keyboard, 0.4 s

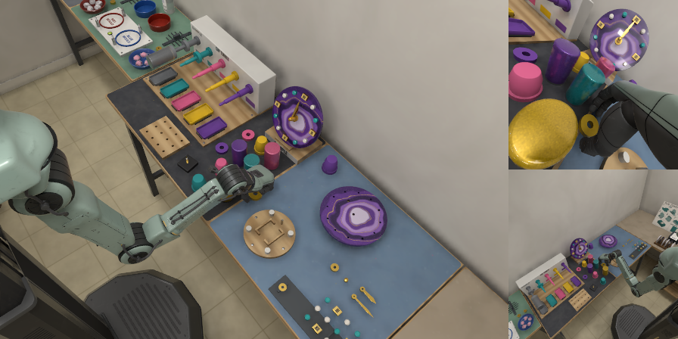R 18 1186 727, 0 100 0, 68 1 73, 58, tips 19 18 149, 31 95 150, 8 95 149, -13 48 80. Base. Camera 1210, 1 82 57, 100 -1 0

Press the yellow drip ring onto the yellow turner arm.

> f6 x2 thumb 0 2 0 index 0 -2 0 middle 0 -2 0
